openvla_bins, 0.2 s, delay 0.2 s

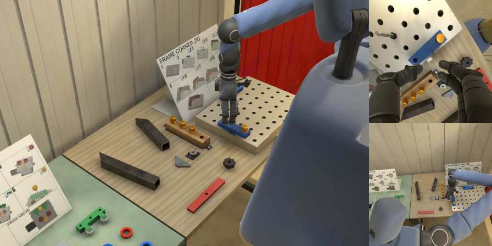R 164 -29 1803, 1 80 60, 10 60 -80, 36, tips 0 -30 176, 15 29 178, -15 29 178. Base. Camera 1238, 0 -78 -63

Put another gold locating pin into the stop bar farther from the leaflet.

94 128 133 130 128 128 60 128 128 128 128 128 128 128 128 128 128 128 128
